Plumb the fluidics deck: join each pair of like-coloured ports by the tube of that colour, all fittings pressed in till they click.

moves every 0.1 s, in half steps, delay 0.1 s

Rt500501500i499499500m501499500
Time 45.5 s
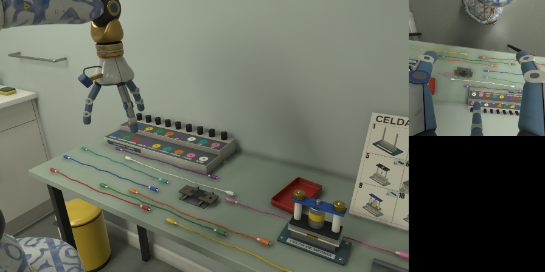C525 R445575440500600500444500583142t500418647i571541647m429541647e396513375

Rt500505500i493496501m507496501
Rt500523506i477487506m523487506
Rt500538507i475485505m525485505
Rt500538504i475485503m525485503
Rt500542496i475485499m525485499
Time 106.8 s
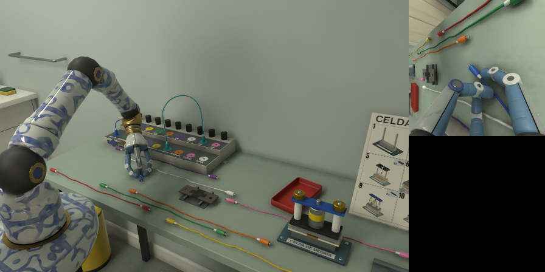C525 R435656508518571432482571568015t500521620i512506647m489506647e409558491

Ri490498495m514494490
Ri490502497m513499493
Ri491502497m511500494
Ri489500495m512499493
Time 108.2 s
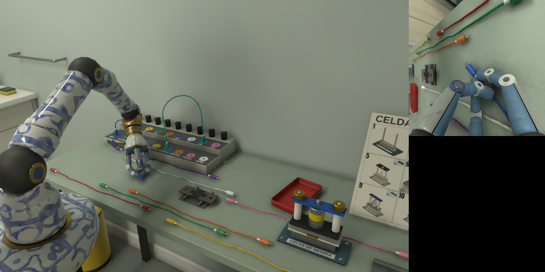C525 R435656508518571432482571568009t500522617i509500643m494497640e409558491

Rt500500501i485499492m515500491
hold
Rt500500502
hold
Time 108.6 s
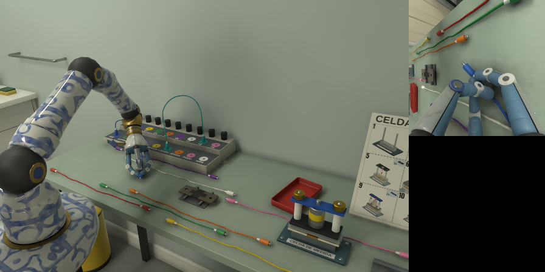C525 R435656508518571432482571568009t500522620i509499642m494496640e409558491

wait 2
R499492502
R499482502
R498462506504500501500
R497440510510500503500
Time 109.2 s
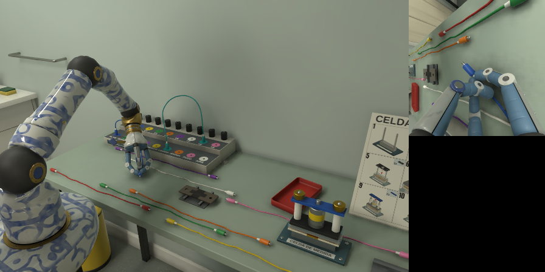C525 R435652509518572433482570569009t500522620i509499642m494496640e409555490

R497420513521498506500
R498404516533496510500
R496396522540494513500
R496396532542494514500
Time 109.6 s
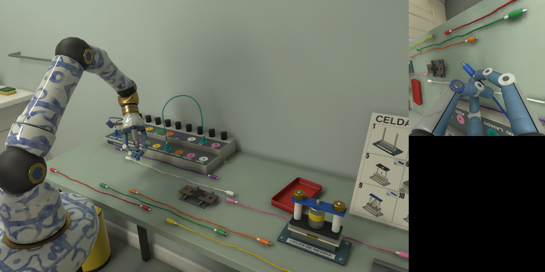C525 R434633513515586451475551583009t500522620i509499642m494496640e408538476

R493406548543496516500
R490420563543496516500
R486440577543494516500
R485460589545494517500
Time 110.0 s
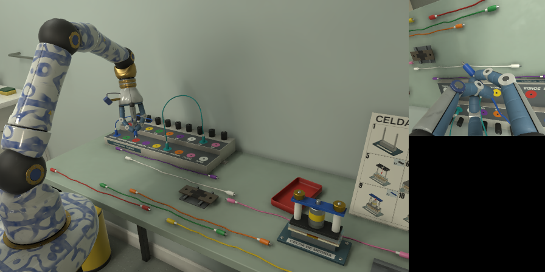C525 R432616527506598482468519593009t500522620i509499642m494496640e407529464

R484478599545494517500
R485490602545494517500
R484500603545494517500
R482502605547494518500
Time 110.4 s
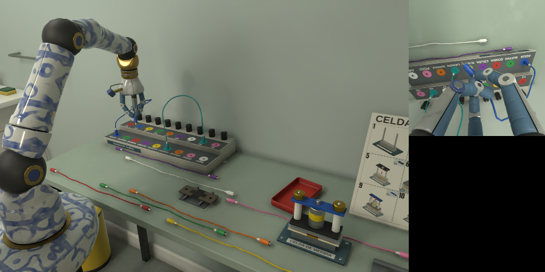C525 R428613550494599515464484592009t500522620i509499642m494496640e411530465

R482504605545494520500
R482508605545494520500
R482514605545494520500
R484520603545494520500
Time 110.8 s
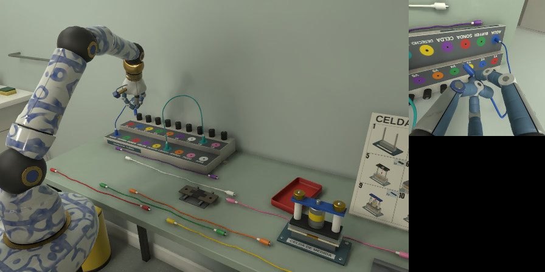C525 R424613574479587545465451579009t500522620i508499642m494496640e419537470

R486532597544494521500
R490544585541496519500
R493550565532498514500
R494550544521498511500
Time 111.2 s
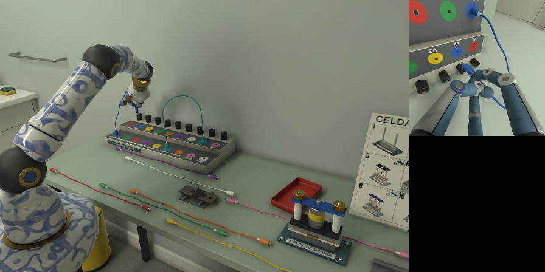C525 R421620593468568566470427561009t500522620i508499642m494496640e430551476

R498540526512498507500
R499526512
R498512503
R499506502502500501500
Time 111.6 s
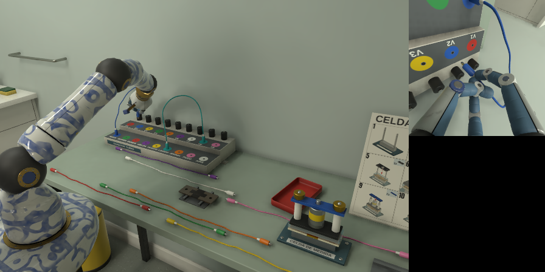C525 R421625597465564569472423557009t500522620i508499642m494496640e434558478

R500502500
hold
hold
hold
hold
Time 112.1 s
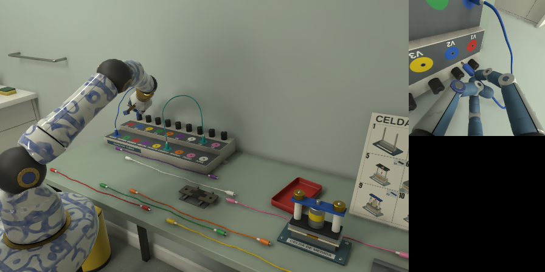C525 R421626597465563569472422556009t500522620i508499642m494496640e434558478

R500508500
R500520500
R500532500
R500536503
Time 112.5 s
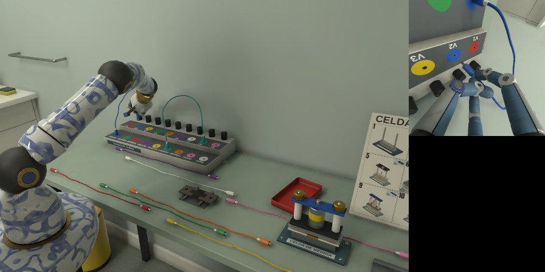C525 R421630597465563569472422556009t500522620i508499642m494496640e435560478

R500532503
R500524503501502498500
R502512504
R500506503500500500500
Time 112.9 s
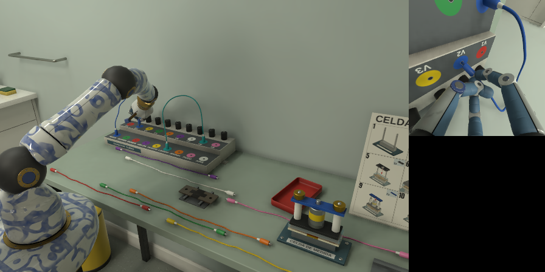C525 R421635598466563570472422556008t500522620i508499642m494497640e436564480

hold
hold
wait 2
R499504494
R499504492
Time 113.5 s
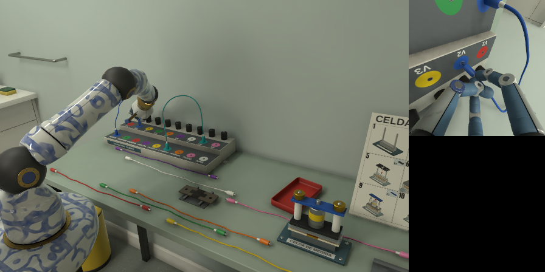C525 R421635598466563570472422556008t500522620i508500643m494498640e436564480

R499502489
R499502489
hold
hold
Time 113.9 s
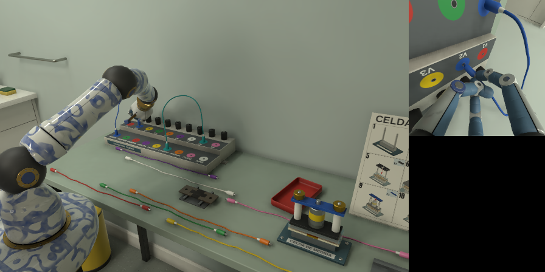C525 R421635596466563570472422556008t500522620i508501643m494499640e437563478

hold
hold
hold
hold
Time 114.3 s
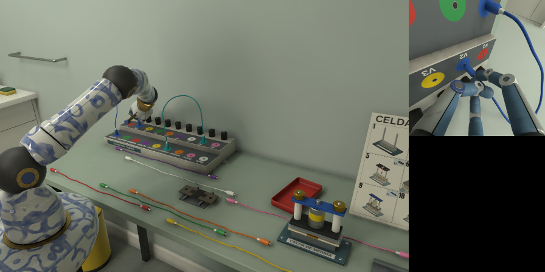C525 R421635596466563570472422556008t500522620i508501643m494499640e437563478

hold
R501508496
R502516491
R503522490
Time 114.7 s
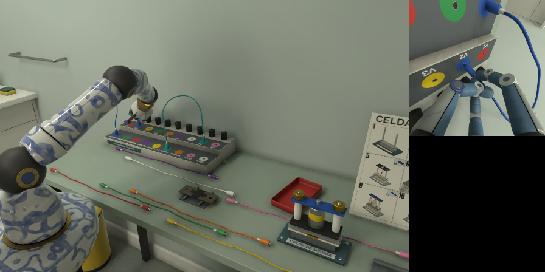C525 R421636595466562570472422556008t500522620i508502643m494500641e438563478

R502524494
R500520497t500500497m515493489
Rt500500498m515491489
R500516500
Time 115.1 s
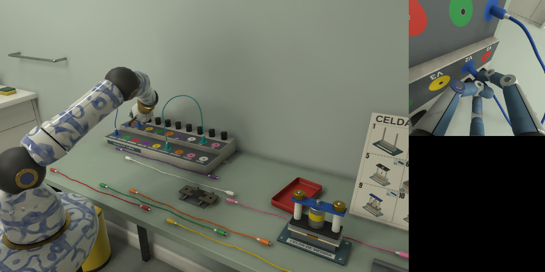C525 R421637594466562571472422555010t500522618i508505643m494505642e439564477

hold
R500514500496500499500t500500501m515490488
Ri486493491
hold
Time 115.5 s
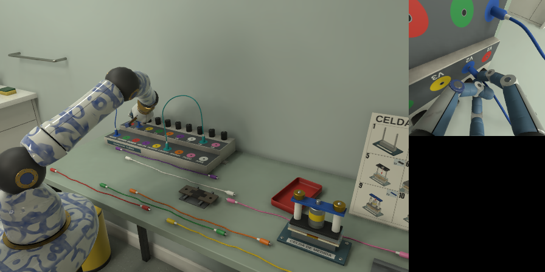C525 R421637594466563570472422556010t500522618i508505643m493504642e439564477

hold
R501520498
R502528497
R502534494
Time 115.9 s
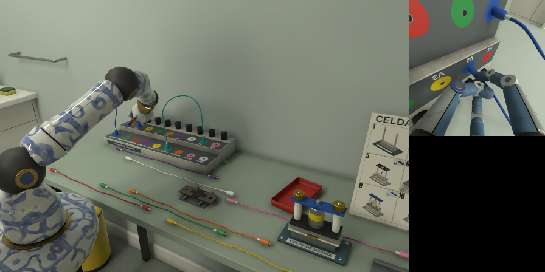C525 R422638593466562570472422556012t500522619i508507644m493506642e439564477

R502538494
R502530497
hold
hold
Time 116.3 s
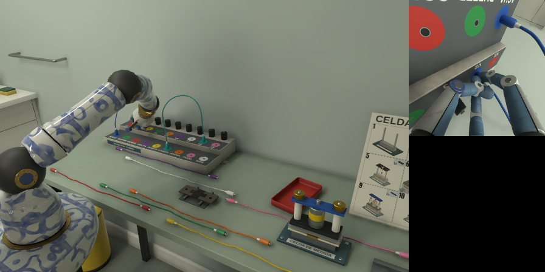C525 R422643592465563569472422556007t500522618i507503643m501495634e441566477

Rt500500501
hold
hold
hold
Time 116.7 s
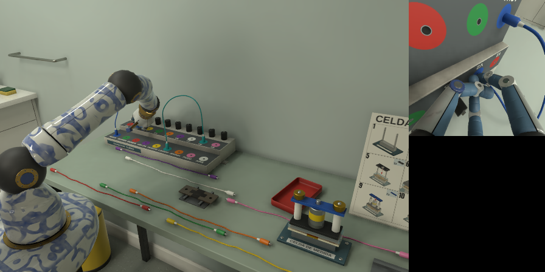C525 R422643592466563569472423557007t500522618i503504641m501493634e440566477

R500500500t500499500
Rt500499499
Rt500499500
hold
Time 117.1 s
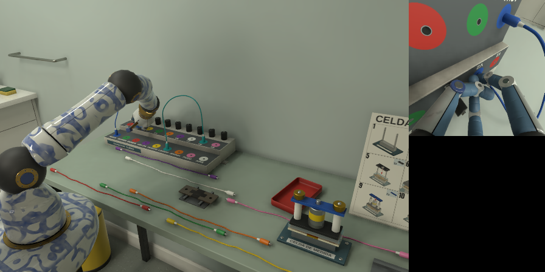C525 R422643592466563569472423557007t500522616i503504641m502493633e440566477

hold
Rt500499501
Rt500499502
hold
R501496498t500500502
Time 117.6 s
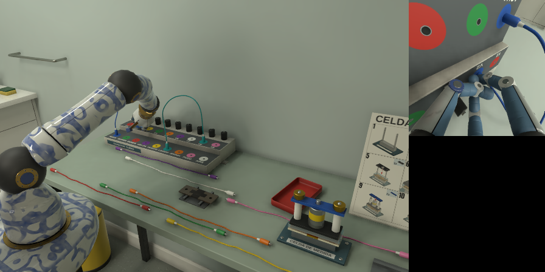C525 R422643592466563569472423557007t500521618i501504641m502492633e440566477

R503490492
R505486491t500499501
R505484491t500499500
R503486492
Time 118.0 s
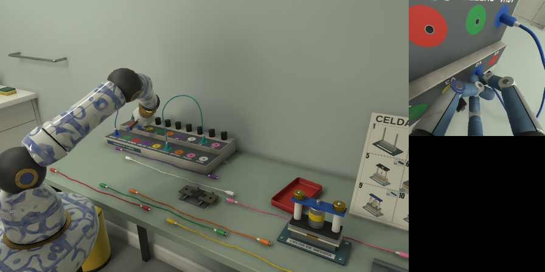C525 R423640591466563569472423557007t500522616i501505641m502493633e441564475

hold
hold
Rt500499502
hold
Rt500499503i516505506m491512511
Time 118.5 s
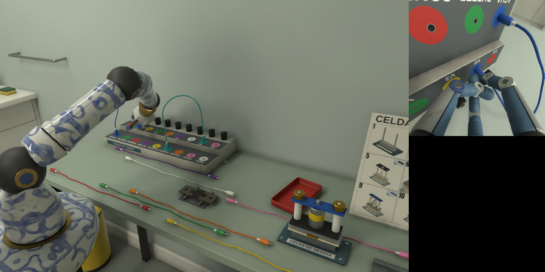C525 R423639590466563569472423557007t500522617i501504641m502492633e441563475

Rm482517513
Rm482516512
Rt500500499
Rt500501497
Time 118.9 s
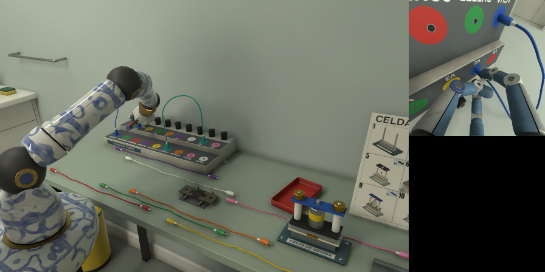C525 R423639590466563569472423557021t500521619i516509646m486508646e441563475

hold
Rt500500499
hold
Rt500500501
Rt500500501
Rt500500502
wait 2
R504492495
R507484488
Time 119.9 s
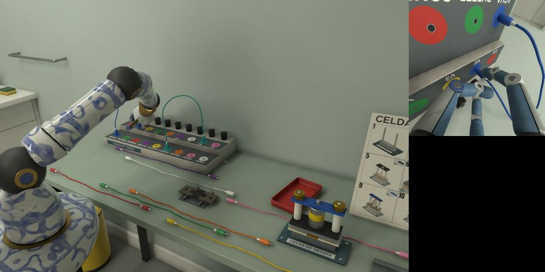C525 R423639590466563569472423557023t500522619i517509646m484509646e441562474

R511470476
R518454466498498499500
R529436452491496495500
R536426440483494492500
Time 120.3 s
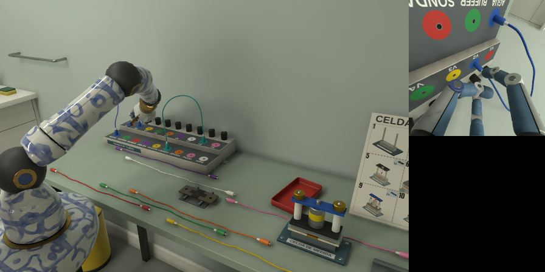C525 R426631584466564568471424557023t500521619i517509646m484509646e441554468

R547438423479490489500
R558456408475488486500
R562476399474488485500
R564488398472488484500
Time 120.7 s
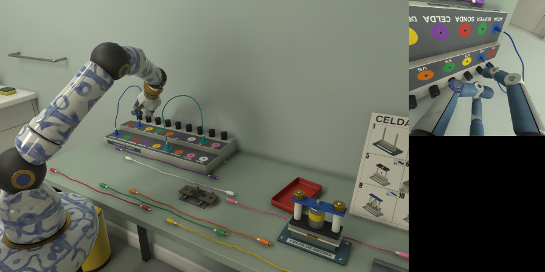C525 R437620566468577555460436566023t500522619i517509646m484509646e437541458

R565496396472488484500
R565498396474488485500
R566500394475488483500
R566500394473488482500
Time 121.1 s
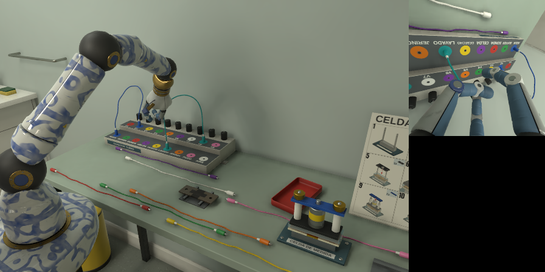C525 R451620543474589538448454572023t500521619i517509646m484509646e435535450

R565498396473490482500
R563498395475490481500
R563500395475488481500
R563500395475488481500
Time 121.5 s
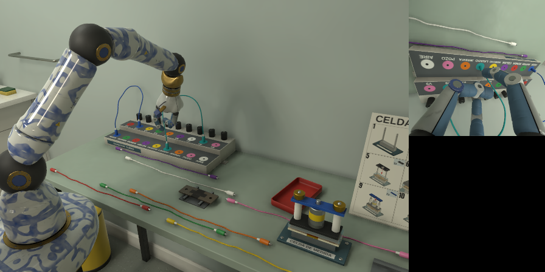C525 R465620520485597519437475574023t500522619i517509646m484509646e432530444

R565500396476488479500
R564500393477488477500
R564500393477488477500
R563500395477490477500
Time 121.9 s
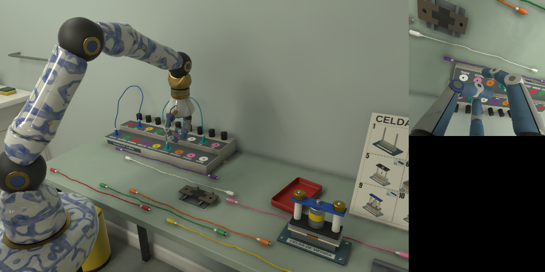C525 R479620497499600502429497570023t500522619i517509646m484509646e428526439

R565500396477490477500
R564500393477488477500
R563500395480488477500
R563500395481488475500
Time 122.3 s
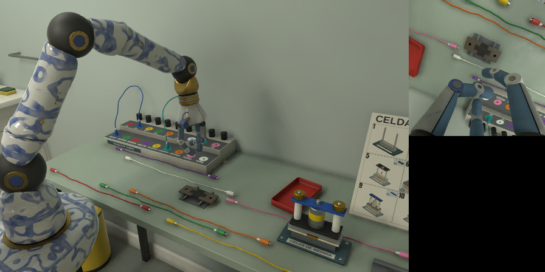C525 R492620474515598488425519563023t500522619i517509646m484509646e426524434

R564500393479490474500
R564502393479490474500
R564506393482488474500
R562514396482488474500
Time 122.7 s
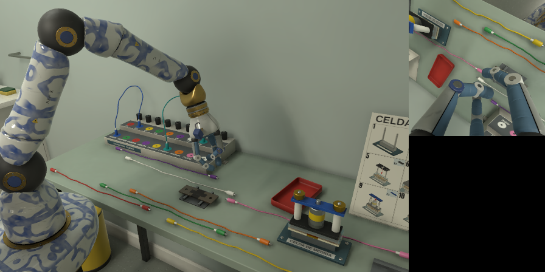C525 R506620451533591477425541553023t500522619i517509646m484509646e424522430

R560536402481488473500
R554558413482490471500
R541578433484490472500
R528588454485488476500e548538542
